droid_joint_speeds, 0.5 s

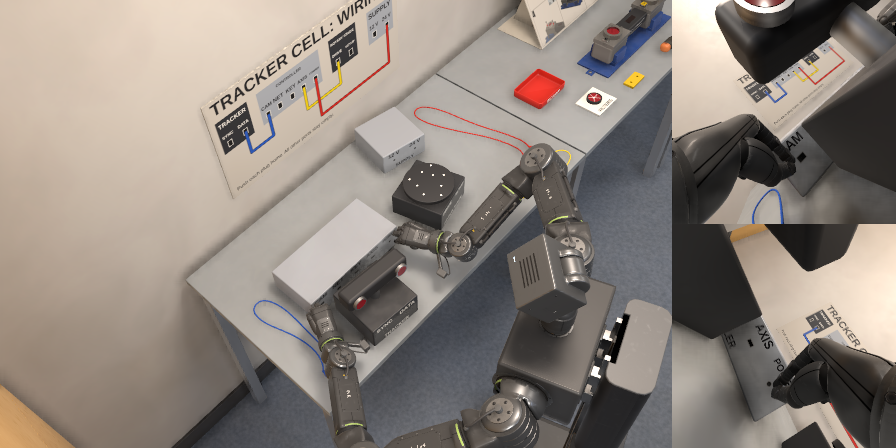R joints 85 67 -121 125 -26 -63 94, 534 -261 59, 68 -21 -70, 73 29 62, 0, tips 12 31 105, 16 40 105, 5 36 60, -8 33 54, -18 33 49. L joints 63 38 -86 91 -40 -12 111, 625 23 57, 52 -48 -71, -52 48 -71, 0, tips 12 -32 104, 16 -40 105, 5 -37 57, -8 -34 51, -18 -34 46. Torso joints 700. Base. Camera 12 753 1663, 35 -49 -79, -88 -45 -11

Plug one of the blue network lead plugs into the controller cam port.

[0.01, -0.02, 0.02, -0.07, 0.02, 0.06, 0.01, 1.00, 0.000, 0.000, 0.000, 0.002, 0.000, 0.000, 0.000, 0.000, -0.004, 0.000, 0.002, -0.002, 0.000, 0.002, -0.002, 0.00, -0.06, 0.03, -0.10, -0.01, 0.05, 0.00, 1.00, -0.002, 0.002, 0.001, 0.000, 0.000, 0.000, 0.000, 0.000, 0.000, 0.000, 0.000, 0.000, 0.000, 0.000, 0.000, 0.000, 0.000, 0.000, 0.000]
